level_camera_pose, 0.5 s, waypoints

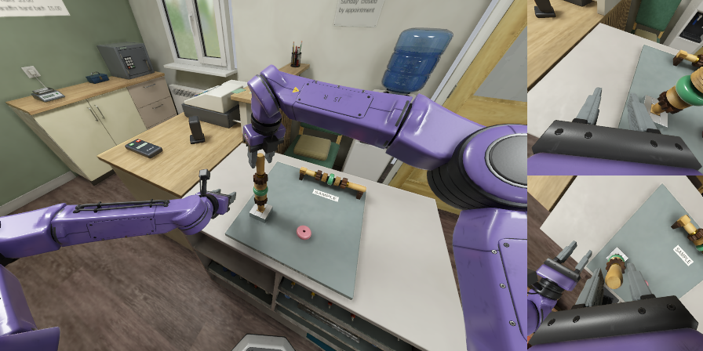R -9 324 415, -10 97 21, 89 0 46, 43. L -133 478 414, 19 58 79, 97 0 -24, 47. Base. Camera 606, 0 68 73, 100 0 0
R498581354490597521589500546043 L467620354519558579597500476047 B500500500

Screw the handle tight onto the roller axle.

R498580353500600500559500581043
